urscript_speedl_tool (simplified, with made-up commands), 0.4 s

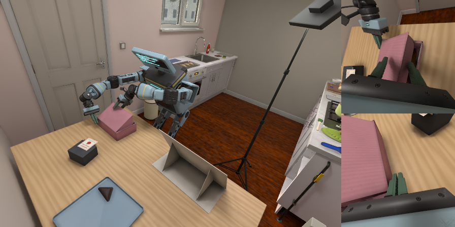R -491 797 1037, 47 71 -52, -74 0 -67, 3. L -345 709 1121, -63 77 -10, 55 53 65, 56. Base. Camera 850, 5 54 84, 100 -10 0

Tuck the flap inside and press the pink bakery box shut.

right: speedl(in_tool([-0.001, 0.000, 0.000, 0.00, 0.00, 0.00]), a=5)
right: rq_move(240)
left: speedl(in_tool([-0.017, 0.043, 0.041, 0.00, 0.01, 0.00]), a=5)
left: rq_move(114)
set_base([0.000, 0.000, 0.000])
